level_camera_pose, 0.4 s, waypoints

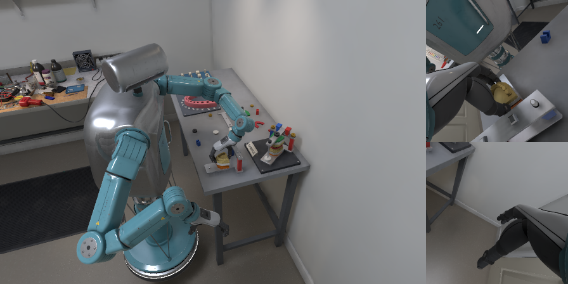R -50 851 516, -9 100 0, 99 9 5, 96, tips 15 -12 123, 21 106 124, 4 106 125. L 8 904 941, 0 100 0, 97 0 24, 53, tips 15 -11 124, 24 -79 126, 6 -79 125. Base. Camera 963, -2 65 76, 100 4 0
R487713379491600500599509505096t500500500i500500500m500500500 L502726485500600500597500524053t500500500i500500500m500500500 B500500500

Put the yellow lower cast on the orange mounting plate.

L502727485497600500597503525038t502480497i498510499m499509498
